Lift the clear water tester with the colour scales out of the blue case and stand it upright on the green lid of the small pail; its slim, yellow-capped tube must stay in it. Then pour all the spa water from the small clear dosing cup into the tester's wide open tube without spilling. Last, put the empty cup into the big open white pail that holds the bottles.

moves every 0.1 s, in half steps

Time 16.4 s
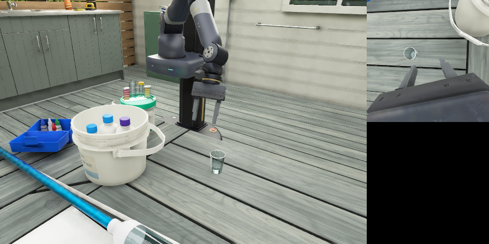C525 R520597451485590460405498531060e509481531

R577550444502476496500
R563546451502480498500
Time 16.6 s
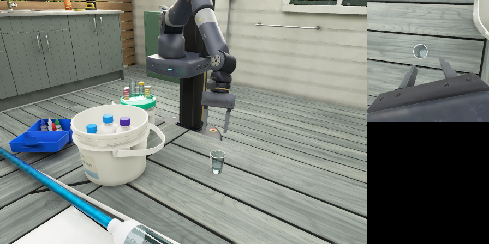C525 R528602445490591460403499523060e513490528

R542538464502486498500
R523530477500490498500
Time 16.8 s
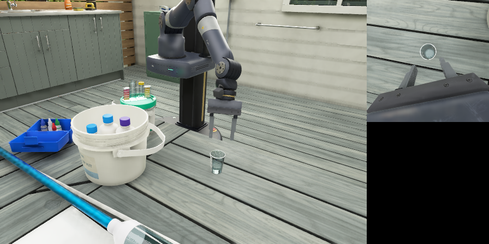C525 R533606441492591460402499518060e515497526

R507514490
hold
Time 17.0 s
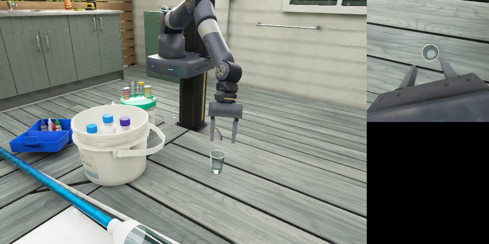C525 R533608440493591460401500517060e515500525

hold
hold
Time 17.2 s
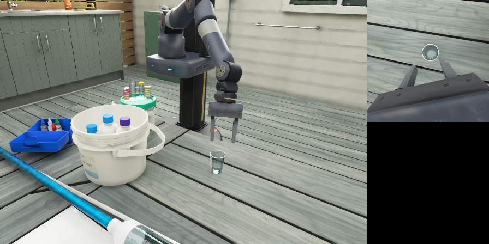C525 R533608440493591460401500517060e515500525

hold
R492508492
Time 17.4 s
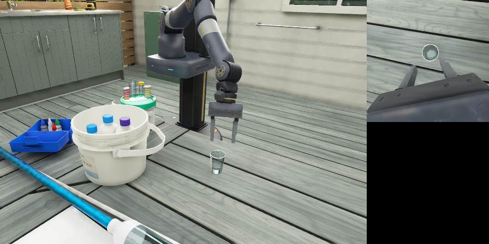C525 R533608440493591460401500517060e515500525

R485520483
R481530477
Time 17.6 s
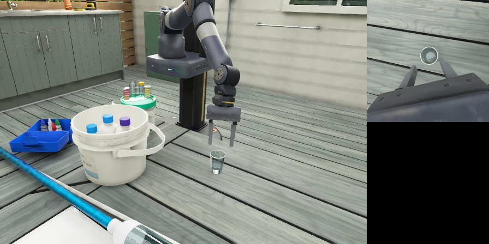C525 R531611438493591460401500517060e514503524

R483532477
R487532481
